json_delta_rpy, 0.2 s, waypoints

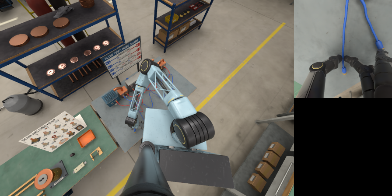R 126 360 40, 0 0 -100, 1 -100 0, 2, tips 0 -14 177, 30 106 172, 0 12 179, -30 95 176. Base. Head 5 68. Camera -2 209 1174, 38 4 -92, 10 -100 0

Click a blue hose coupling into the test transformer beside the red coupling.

{"arm": {"position": {"x": -6.9, "y": 3.7, "z": 0.0}, "rotation": {"roll": -0.1, "pitch": 0.3, "yaw": -0.5}, "grip": 0.00, "thumb": {"thumb_x": 0.0, "thumb_y": 23.6, "thumb_z": -11.8}, "index": {"index_x": 0.0, "index_y": 1.6, "index_z": -0.8}, "middle": {"middle_x": 0.0, "middle_y": -33.6, "middle_z": -18.7}, "ring": {"ring_x": 0.0, "ring_y": 0.2, "ring_z": -0.1}}, "base": {"forward": -0.1, "left": 0.0, "turn_left": 0.0}, "head": {"pan": -0.2, "tilt": -0.1}}
